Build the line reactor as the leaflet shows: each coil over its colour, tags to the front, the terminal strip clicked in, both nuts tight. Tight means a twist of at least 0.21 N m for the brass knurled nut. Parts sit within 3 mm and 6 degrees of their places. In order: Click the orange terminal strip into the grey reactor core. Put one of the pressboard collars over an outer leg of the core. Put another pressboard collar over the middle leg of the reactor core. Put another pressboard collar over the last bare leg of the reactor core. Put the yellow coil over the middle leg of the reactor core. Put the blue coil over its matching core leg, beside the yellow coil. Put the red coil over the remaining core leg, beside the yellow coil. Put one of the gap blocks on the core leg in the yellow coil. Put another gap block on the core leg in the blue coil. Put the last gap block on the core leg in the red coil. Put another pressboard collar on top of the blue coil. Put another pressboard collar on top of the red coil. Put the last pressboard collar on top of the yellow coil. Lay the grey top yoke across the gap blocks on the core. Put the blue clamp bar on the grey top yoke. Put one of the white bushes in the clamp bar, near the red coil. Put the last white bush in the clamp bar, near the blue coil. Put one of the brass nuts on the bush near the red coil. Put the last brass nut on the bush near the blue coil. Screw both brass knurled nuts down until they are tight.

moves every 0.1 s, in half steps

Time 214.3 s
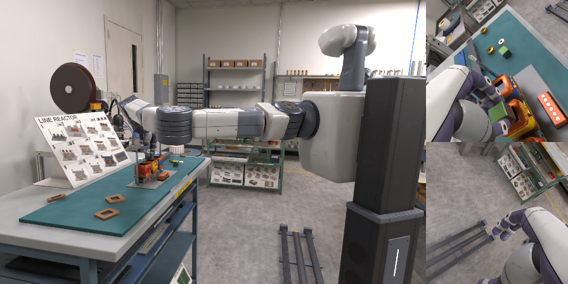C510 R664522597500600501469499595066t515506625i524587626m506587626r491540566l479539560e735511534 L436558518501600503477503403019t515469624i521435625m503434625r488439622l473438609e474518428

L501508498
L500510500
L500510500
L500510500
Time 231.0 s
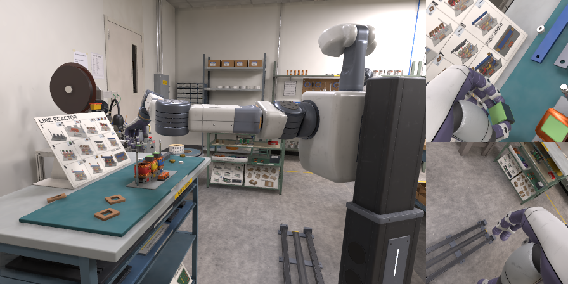C510 R664522597500600501469499595066t515506625i524587626m506587626r491540566l479539560e735511534 L423552527499600500581501441023t515472624i521435625m504434625r488441622l472439609e472514437

L540466391498452499500e523540422
L541486392500454497500e525544429
L539514398500456497500e528550432
L530536420498462499500
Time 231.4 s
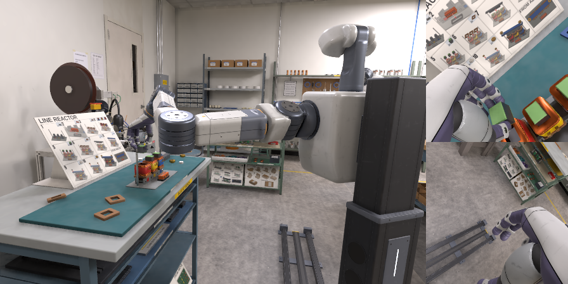C510 R664522597500600501469499595066t515506625i524587626m506587626r491540566l479539560e735511534 L431551508500600501595501468023t515473624i521435625m504434625r488441622l472439609e477522423

L517552451497470497500
L509546481497482497500
L503526497
hold
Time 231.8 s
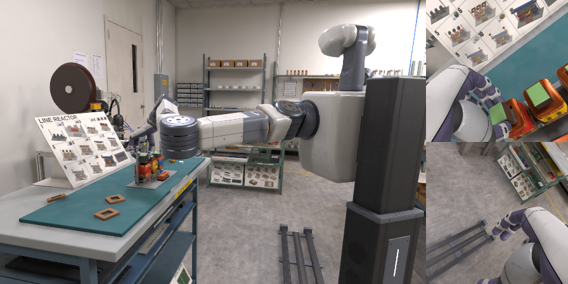C510 R664522597500600501469499595066t515506625i524587626m506587626r491540566l479539560e735511534 L433558504500600500598500479023t515472624i521435625m504434625r488441622l472439609e479525419

L500500500
L501500498
hold
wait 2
L500500500500500503500
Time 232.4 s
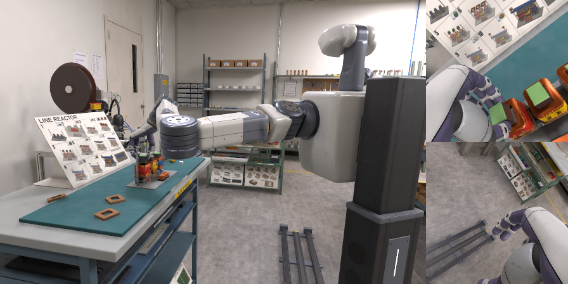C510 R664522597500600501469499595066t515506625i524587626m506587626r491540566l479539560e735511534 L433558503501600500598499479023t515472624i521435625m504434625r488441622l472439609e479525419

L497500500500498503500
L497500500500498503500
L497500503500498503500
L499502502
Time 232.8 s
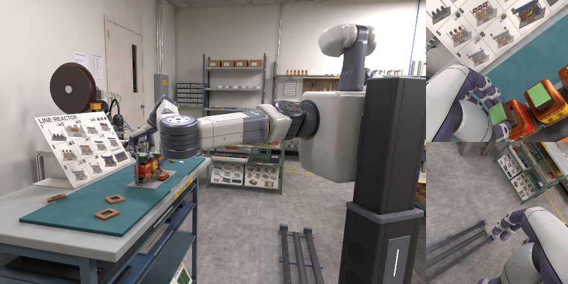C510 R664522597500600501469499595066t515506625i524587626m506587626r491540566l479539560e735511534 L432558504499600500598501480023t515472624i521435625m504434625r488441622l472439609e479525419

L500506500
L500508500
L500510500
L500510500
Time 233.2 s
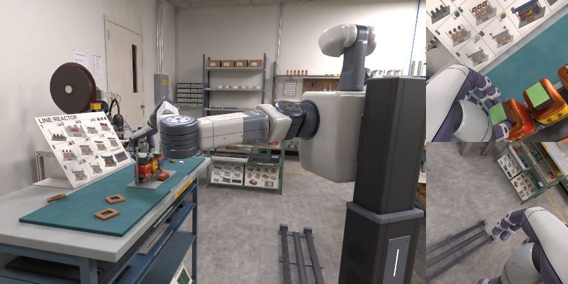C510 R664522597500600501469499595066t515506625i524587626m506587626r491540566l479539560e735511534 L432560504498600500598502480023t515472624i521435625m504434625r488441622l472439609e479525419

L501510498
L501510498
L500510500t500485496
L500508500
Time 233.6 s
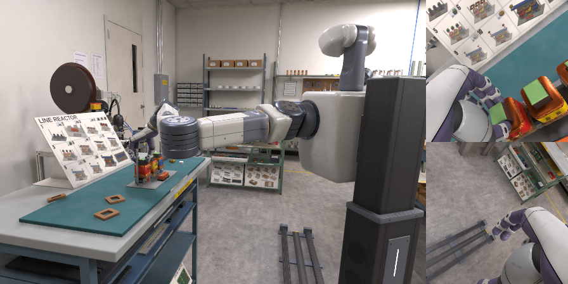C510 R664522597500600501469499595066t515506625i524587626m506587626r491540566l479539560e735511534 L432562504498600500598502480023t515473624i521435625m504434625r488441622l472439609e479525418

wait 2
L500502500t500492498i500505499m500503499
Lt501500500i500501500m500501500
Lt500502500i500498500m500498500r500498500l500498500
Lt500504500i500496500m500496500r500495500l500495500
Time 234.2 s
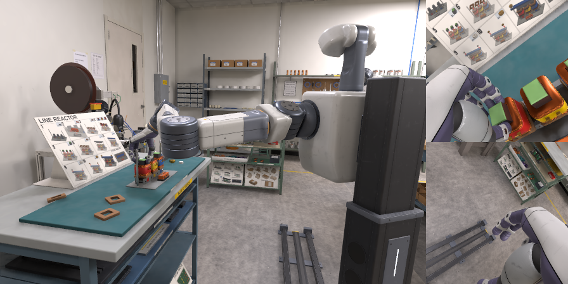C510 R664522597500600501469499595066t515506625i524587626m506587626r491540566l479539560e735511534 L432562504498600500598502480026t514474624i521434626m504433625r488441622l472438609e479525418

Lt500510500i500488500m500489500r500484500l500486500
Lt501524500i500479500m500482501r500477500l499474500
Lt501518500i500481499m500484500l500478500
Lt500509500i500490500r500487499l501488499
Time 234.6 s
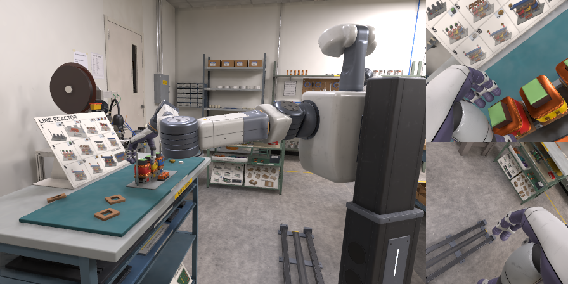C510 R664522597500600501469499595066t515506625i524587626m506587626r491540566l479539560e735511534 L432563504498600500598502480064t515494624i521414626m504415626r488419622l471412610e479525418

Lt500501500i500498500r500493499l501497499
hold
Lm500499500r500498500
hold
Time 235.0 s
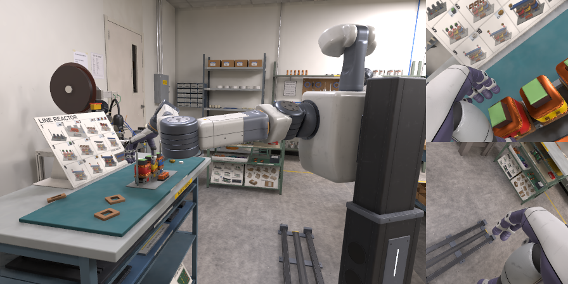C510 R664522597500600501469499595066t515506625i524587626m506587626r491540566l479539560e735511534 L432563504498600500598502480068t515495624i521412626m504412625r488411621l473412610e479525418

L500486500500498500500
L498462499501494498500
L478444494507480495500
L445442484514458491500
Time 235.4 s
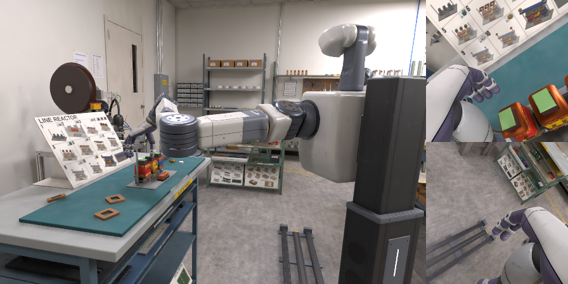C510 R664522597500600501469499595066t515506625i524587626m506587626r491540566l479539560e735511534 L430555503500600503599500488068t515495624i521412626m504412625r488411621l473412610e478524419

L415456473518440489500
L397474465521432489500
L391490463522430490500
L388498460525428493500
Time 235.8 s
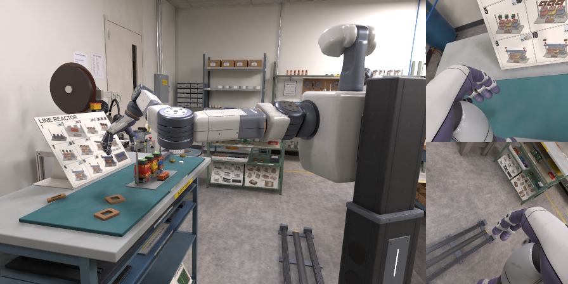C510 R664522597500600501469499595066t515506625i524587626m506587626r491540566l479539560e735511534 L411551497503598518595491531068t515495624i521412626m504412625r488411621l473412610e475520425

L391500463524432497500
L391504463521440500500
L392510466514456502500
L397522468507476501500
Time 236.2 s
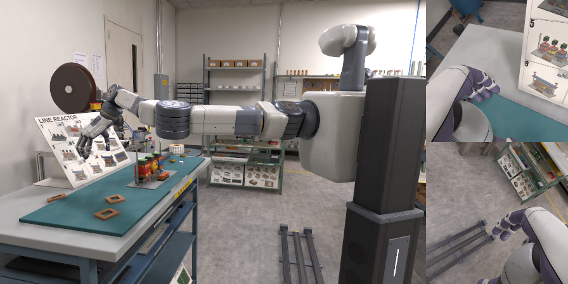C510 R664522597500600501469499595066t515506625i524587626m506587626r491540566l479539560e735511534 L390552490496595530578484561068t515495624i521412626m504412625r488411621l473412610e473515434

L415530473
L441538483500498503500
L468534491
L487522497
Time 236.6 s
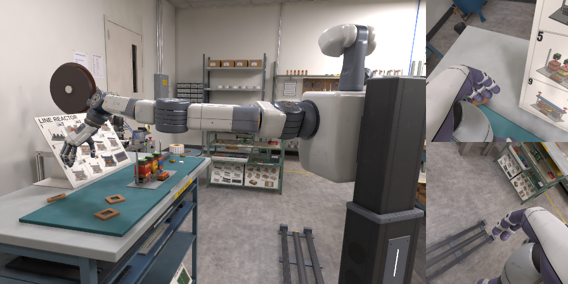C510 R664522597500600501469499595066t515506625i524587626m506587626r491540566l479539560e735511534 L379558487495595531576484562068t515495624i521412626m504412625r488411621l473412610e471513441

hold
hold
hold
B496502500
B486508499
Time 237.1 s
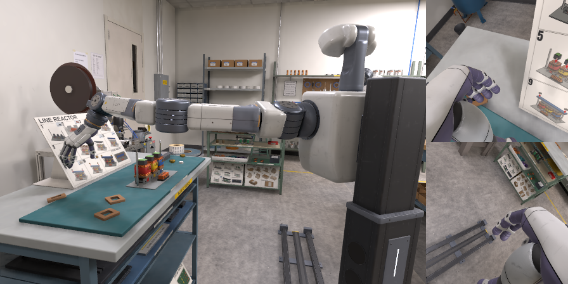C510 R664522597500600501469499595066t515506625i524587626m506587626r491540566l479539560e735511533 L379558487495595530577484562068t515495624i521412626m504412625r488411621l473412610e471513441

B473517497
B460524496
B453527496
B451528496
